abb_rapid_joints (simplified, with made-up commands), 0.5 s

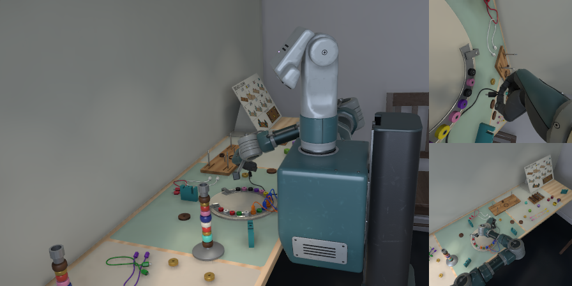R joints 73 98 -92 111 25 -71 42, 380 -617 78, -27 -66 -70, 92 -39 1, 0, tips 18 39 106, 20 49 108, 7 45 63, -11 43 56, -22 42 51. Torso joints 625. Base. Camera -61 842 699, 35 -88 -32, -93 -35 -6
MoveAbsJ [72.7,98.0,-92.3,110.8,25.0,-71.3,42.2], v10, fine, tool0;
g_MoveTo 0.0;
Set_thumb [17.9,39.0,106.5];
Set_index [19.8,49.0,107.6];
Set_middle [6.8,44.8,63.0];
Set_ring [-10.5,43.3,55.5];
Set_little [-22.1,41.8,50.6];
Set_torso [624.6];
Set_base [0.0,0.0,0.0];

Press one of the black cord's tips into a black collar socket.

MoveAbsJ [70.8,96.6,-93.3,115.9,21.0,-75.9,45.3], v80, fine, tool0;
g_MoveTo 0.6;
Set_thumb [18.9,52.2,99.0];
Set_index [21.6,37.5,98.9];
Set_middle [6.8,44.8,62.9];
Set_ring [-10.8,43.7,55.3];
Set_little [-21.5,41.3,51.3];
Set_base [0.1,0.0,0.0];
